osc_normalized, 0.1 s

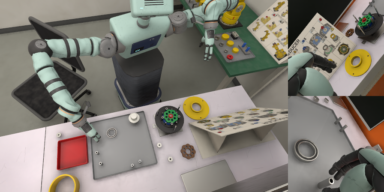R 515 -459 43, 1 0 -100, 96 28 1, 24, tips 13 21 104, 20 58 105, 5 58 105. L 419 209 241, 0 0 -100, -94 33 0, 81, tips 13 10 103, 18 -89 104, 3 -90 105. Base. Camera 827 -345 832, -45 23 -86, 45 90 1

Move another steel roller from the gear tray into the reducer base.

[0.000, 0.000, 0.000, 0.000, 0.000, 0.000, 0.39, 0.000, 0.000, 0.000, 0.000, 0.000, 0.000, 0.000, 0.000, 0.000, 0.000, 0.000, 0.000, 0.000, 0.000, 0.000, -1.00, 0.000, 0.000, 0.000, 0.000, 0.000, 0.000, 0.000, 0.000, 0.000, 0.000, 0.000, 0.000]
